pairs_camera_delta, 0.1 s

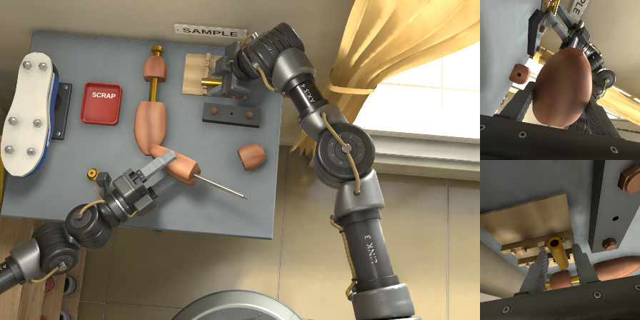R -54 -176 1331, -51 16 85, -9 97 -23, 36. L -135 11 1203, 79 -59 17, -12 -42 -90, 70. Base. Camera 1286, 1 -23 -97

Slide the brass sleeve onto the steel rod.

R: position x=-2 y=+0 z=+3 rotation rx=+0.1 ry=+0.0 rz=+0.1 | L: position x=+0 y=+0 z=+0 rotation rx=+0.0 ry=+0.2 rz=+0.0 grip=-10 | base forward=+0 left=+0 turn_left=+0.0
